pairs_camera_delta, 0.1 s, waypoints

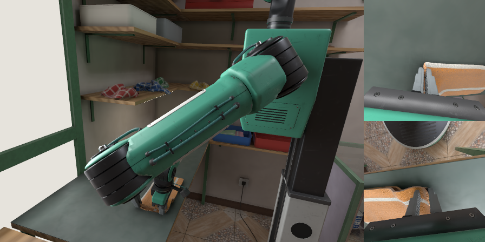R -74 354 810, -4 87 49, -29 46 -84, 19. L -180 335 821, 24 88 40, 28 -46 84, 5. Base. Camera 1387, 5 -96 -28

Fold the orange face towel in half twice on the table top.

R: position x=+0 y=+2 z=-1 rotation rx=-1.1 ry=-0.1 rz=+0.5 grip=+1 | L: position x=+0 y=+0 z=+0 rotation rx=-0.7 ry=+0.0 rz=+0.0 grip=+1 | base forward=+0 left=+0 turn_left=+0.0
